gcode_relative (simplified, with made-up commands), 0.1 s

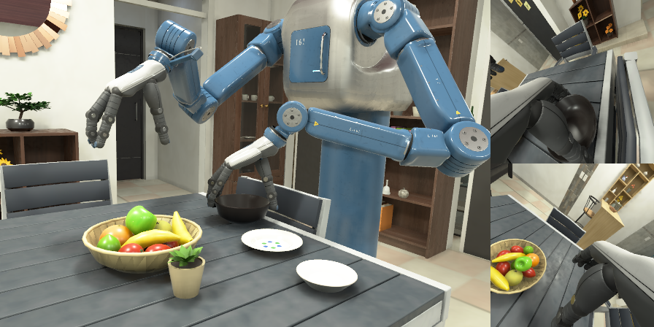R 831 54 968, 0 0 -100, 100 0 0, 136, tips 21 -15 175, 30 148 177, 6 149 178, -18 150 173, -40 147 146. L 538 125 789, -1 0 -100, -64 77 1, 136, tips 21 16 175, 30 -153 174, 6 -149 178, -18 -153 171, -40 -145 147. Camera 1182 919 1061, -62 -77 -16, -78 62 4

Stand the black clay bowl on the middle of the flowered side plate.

T2 G91 G1 X0.0 Y0.0 Z0.0 A0.0 B0.0 C0.0 S128.3
T2 M100 (middle) -0.1 1.1 0.1
